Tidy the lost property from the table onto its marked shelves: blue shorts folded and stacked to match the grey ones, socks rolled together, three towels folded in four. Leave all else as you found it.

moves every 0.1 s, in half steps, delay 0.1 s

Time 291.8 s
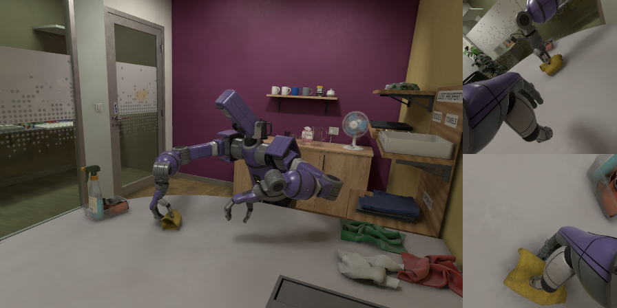C513 R433644542556583496417556505029t515524624i521568626m504568625r487569622e436589618 L511626511483598502597517485047t515484625i521422626m504422626r488421621e608597532

R496500499500500519500m500502500
R496498499502500516500t500495500i500503500m500503500r500504500
R496498499501500515500
R494498500500500513500t500496500i500503500m500503500r500504500
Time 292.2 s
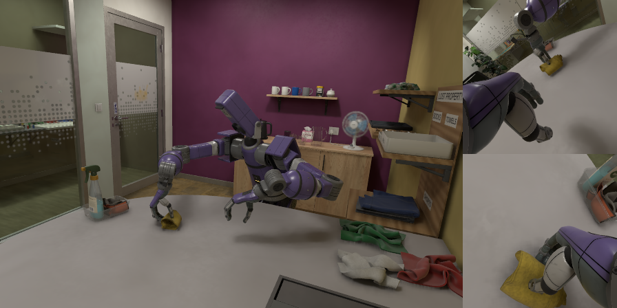C513 R432644542544590497411544506037t515519624i521571626m504572626r487572622e436588618 L511626511483598502597517485047t515484625i521422626m504422626r488421621e608597532

R494498502501500510500i500503500m500503500
R494498502502500512500t501497499i500504500m500504500r500503500
R496500499500500511500e501488496
R498498501499500503500t501497500i500503500m500503500r500503500
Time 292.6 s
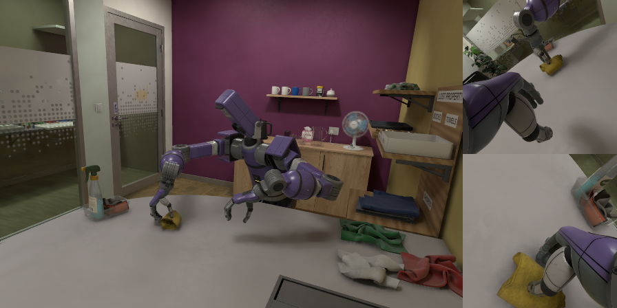C513 R430644542536593498407536506045t515515624i521575626m504576626r487576622e436587618 L511626511483598502597517485047t515484625i521422626m504422626r488421621e608597532

R499494503500500494500t501497500i500503500m500503500r500503500
R501494502500500489500i500504500m500504500r500504500
R501494502500500487500t500500501
R501494502500500487500t499499501i500504500m500504500r500504500
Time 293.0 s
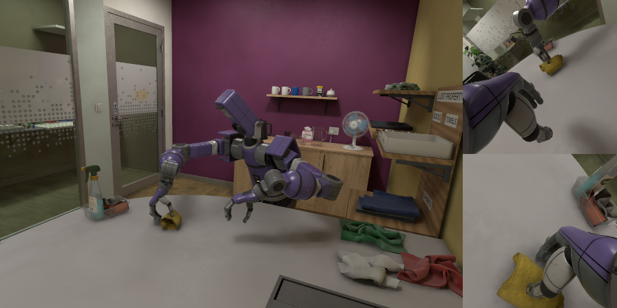C513 R430643542540592497409540506052t516512624i521579626m504580626r487580622e436586618 L511626511483598502597517485047t515484625i521422626m504422626r488421621e608597532

R501494502500500487500
R503494503499500490500t500497500i500504500m500504500r500504500
R503496503499500490500i500502500m500502500
R503496501501500497500t500495500i500504500m500504500r500504500
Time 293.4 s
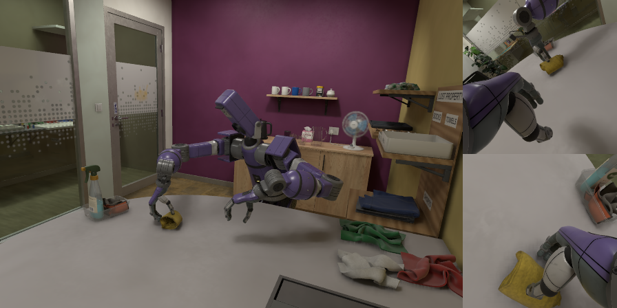C513 R431641543548588497412548505058t515510625i521583626m504584626r487584622e435586619 L511626511483598502597517485047t515484625i521422626m504422626r488421621e608597532

R503498501501500504500t500497500
R505498502501500508500t500495500i500505500m500505500r500505500
R505498502500500511500
R505498502500500511500t500495500i500505500m500505500r500505500
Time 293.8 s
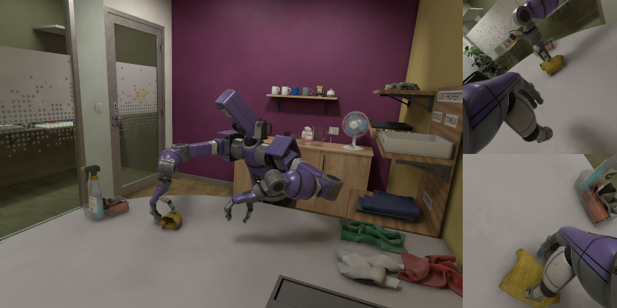C513 R432641543545589497411545506067t515506625i521588626m504588626r487589622e435586619 L511626511483598502597517485047t515484625i521422626m504422626r488421621e608597532

R505498502501500508500
R505498502501500508500t500495500i500505500m500505500r500505500
R507500502501500508500
R503500501500500506500
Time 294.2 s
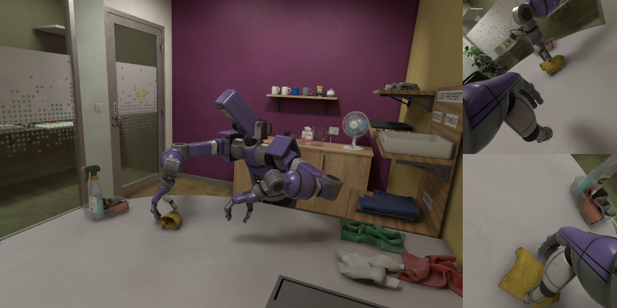C513 R432641544539592497408539506078t515500625i521593626m504593626r487594622e434585619 L511626511483598502597517485047t515484625i521422626m504422626r488421621e608597532

R500500500
hold
hold
R508502499501504510500t500498500i500502500m500502500r500502500
R514502497504508522500t500497500i500503500m500503500r500503500
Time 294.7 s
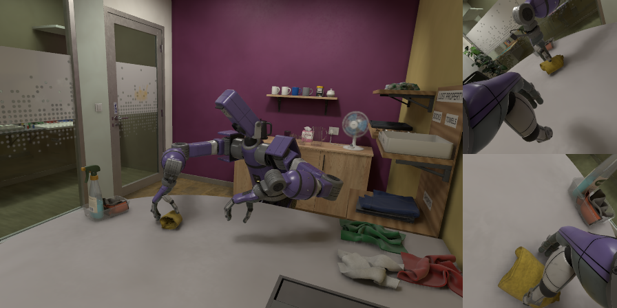C513 R433641544537593497407537506080t515499625i521595626m504595626r487595622e434585619 L511626511483598502597517485047t515484625i521422626m504422626r488421621e608597532

R518502496503508527500
R518504496503508527500t500497500i500502500m500503500r501503500
R518506498503510527500
R516506498502510525500t500499500r500501500
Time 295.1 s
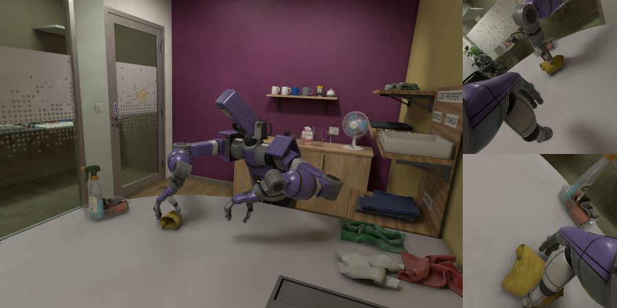C513 R435642543520598498403520512087t515495625i521598626m504598626r487598622e437584616 L511626511483599502597517485047t515484625i521422626m504422626r488421621e608597532

R510512499502506518500
R504520499502502512500t500501500m501499500
R502526499501502508500t500504501i500499500e509506490
R503526501501502508500t500501500r500499500
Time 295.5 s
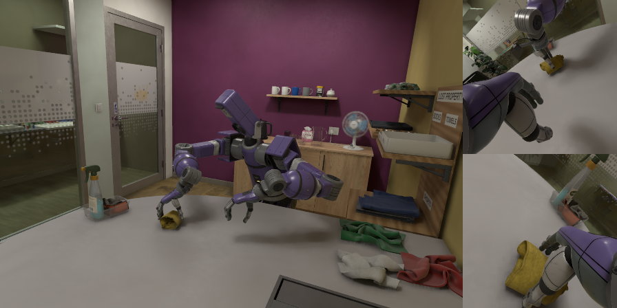C513 R437644543506600499402506517089t515495625i521599626m504599626r487599622e441585612 L511626511483598502597517485047t515484625i521422626m504422626r488421621e608597532

R502524499501502508500t500502500
R500524500502500506500t500507501i500496501m500498500r500495500
R500514500501500504500t500499500i500500499m499500500r500500499
Rt500501500i500499500m500499500r500496500
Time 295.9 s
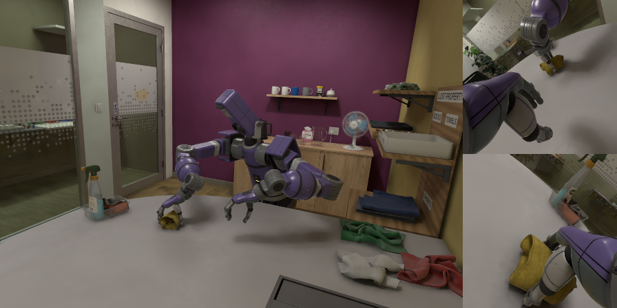C513 R437650543500600500402501518084t515498625i521597626m504598626r487598622e442587610 L511626511483598502597517485047t515484625i521422626m504422626r488421621e608597533

Rt500496499i500503499m500501500r500502500
Rt500498499i500499500m500498500r500499500
Rt500499500m500499500r500497500
Rt500508501i500494501m500497500r500495500
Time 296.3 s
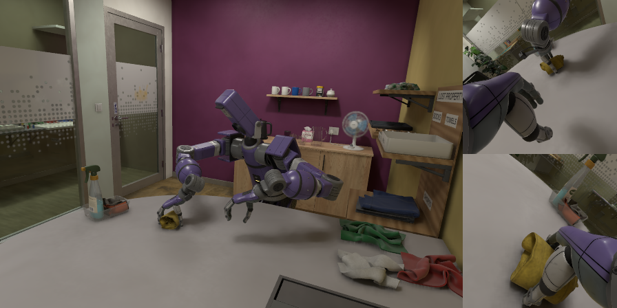C513 R437650543500600500402500518085t515497625i521597625m504597626r487597622e443587610 L511626511483598502597517485047t515484625i521422626m504422626r488421621e608597533

Rt500501500i500499500m500500499r500499500
Rt500507501i500496501m500498500r500498500
Rt500497499i500501499r500502500
Rt500501500i500499500r500498500
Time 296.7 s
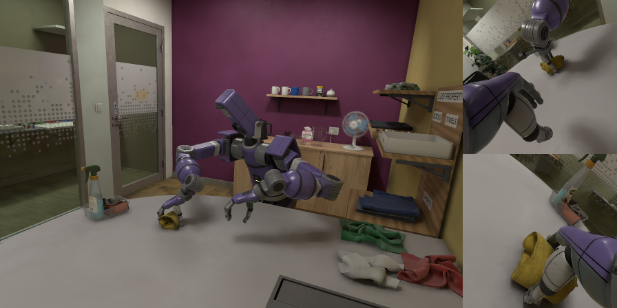C513 R437650543500600500402500518077t515502626i521592626m504595625r487593622e443587610 L511626511483598502597517485047t515484625i521422626m504422626r488421621e608597533

Rt500511500i500494500m500496500r500497500
Rt500498500i500501500m500500499r500501500
Rt500505500i500496500m500497500r500496500
Rt500495499i500502499m500499500r500501500
Rt500502500i500498500m500498500r500495500
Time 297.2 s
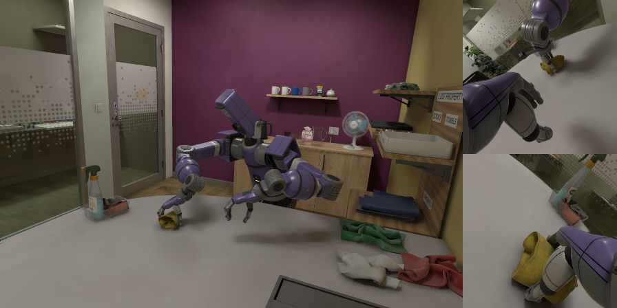C513 R437650543500600500402500518071t515505626i521590626m504592625r487590622e443587610 L511626511483598502597517485047t515484625i521422626m504422626r488421621e608597533

Rt501511500i500494500m500495500r500496500
Rt501516500i500491501m500494500r500495500
Rt501515499i500491500m500494500r500497500
Rt500510498i500492499m500493499r500494500
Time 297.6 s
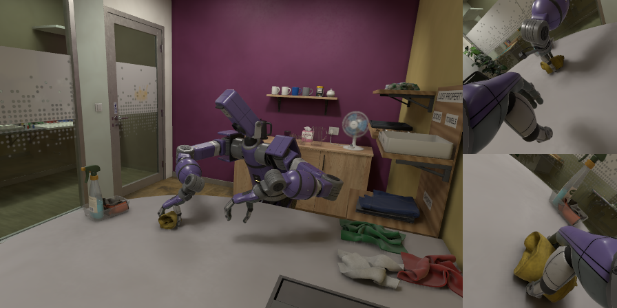C513 R437650543500600500402500518054t516516625i521583626m504586625r487586622e443587610 L511626511483598502597517485047t515484625i521422626m504422626r488421621e608597533

Ri500493498m500492499r500492500
Rt499499500i500498500m500496500r500496500
Rt499490501i500506501m500503501r500503500
Rt499485501i500510501m500508501r500508500
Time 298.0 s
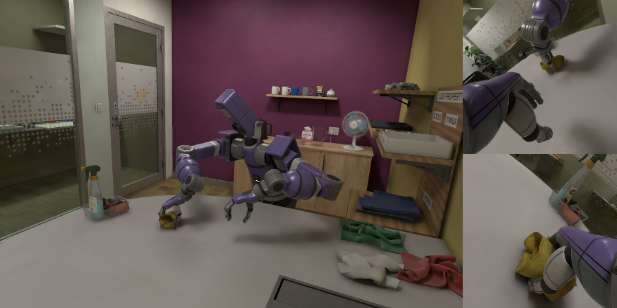C513 R437650543500600500402500518042t515521624i521577625m504579625r487580622e443587610 L511626511483598502597517485047t515484625i521422626m504422626r488421621e608597533

Ri500509500r500507500
hold
hold
hold
Rt500501500i500498500m500498500r500498500
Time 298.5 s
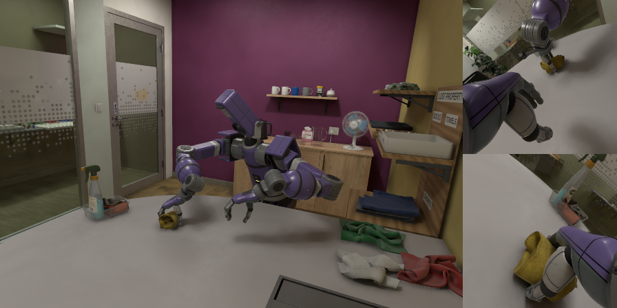C513 R437650543500600500402500518065t515507625i521587626m504587625r487587622e443587610 L511626511483598502597517485047t515484625i521422626m504422626r488421621e608597533

Rt501504500i500497500r500495500
Rt500500499i500499500r500498500
Rt500503500i500498500m500498500r500497500
Rt501513499i500492499m500494499r500495500
Rt501524497i500486499m500491499
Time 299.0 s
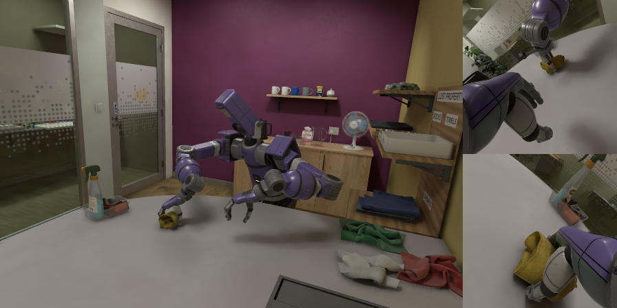C513 R437650543500600500402500518059t515510625i521584626m504584625r487584622e443587610 L511626511483598502597517485047t515484625i521422626m504422626r488421621e608597533

Rt502526495i500484498m500490498r500494500
Rt501515497i500488499m500491499r500491500
Rt500504500m500492500r500490500
Rt499497502i500498501r500491500
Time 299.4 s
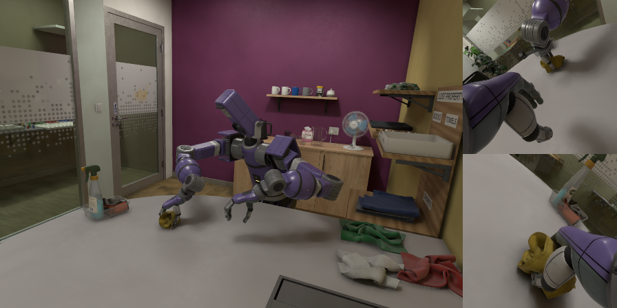C513 R437650543500600500402500518021t516534621i521568624m504573624r487574622e443587610 L511626511483598502597517485047t515484625i521422626m504422626r488421621e608597533

Rt499496502m500496501r500493500
Rt499497501i500499500r500494500
Ri500498500m500497500r500495500
Rt500498500m500498500r500496500
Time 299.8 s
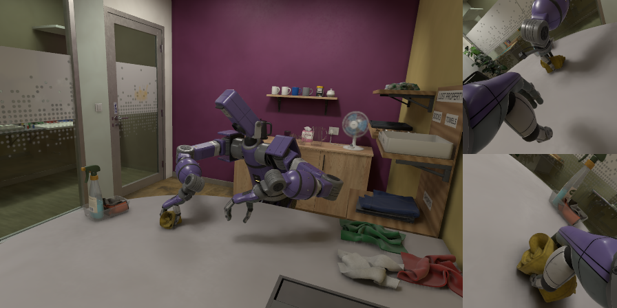C513 R437650543500600500402500518024t516529624i521567625m504568625r487566622e443587610 L511626511483598502597517485047t515484625i521422626m504422626r488421621e608597533

Rt500497500i500501500m499500500r500499500
Rt500493501i500506501m500506501r500508500
Rt499489501i500511501m500511501r500514500
Rt499490500i500510500m500510500r500514499
